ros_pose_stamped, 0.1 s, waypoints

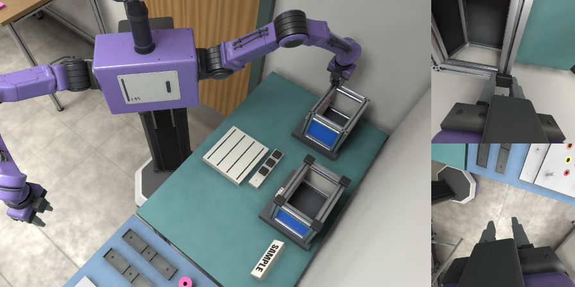R 530 -331 296, 1 1 -100, 95 -32 0, 38. L 34 749 195, -17 18 -97, -72 -69 0, 32. Base. Camera 937 111 1239, -53 8 -84, 13 99 1
right_pose: {position: {x: 0.5305, y: -0.3311, z: 0.2962}, orientation: {x: -0.812, y: -0.583, z: -0.004, w: 0.001}}
right_gripper: {position: 0.0376}
left_pose: {position: {x: 0.0342, y: 0.7487, z: 0.1951}, orientation: {x: -0.913, y: 0.388, z: 0.116, w: 0.052}}
left_gripper: {position: 0.0318}
base: {forward: 0.0000, left: 0.0000, turn_left: 0.000}

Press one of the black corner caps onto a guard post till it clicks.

right_pose: {position: {x: 0.5304, y: -0.3289, z: 0.2970}, orientation: {x: -0.812, y: -0.584, z: -0.004, w: 0.001}}
left_pose: {position: {x: 0.0343, y: 0.7503, z: 0.1840}, orientation: {x: -0.915, y: 0.384, z: 0.116, w: 0.046}}
left_gripper: {position: 0.0005}
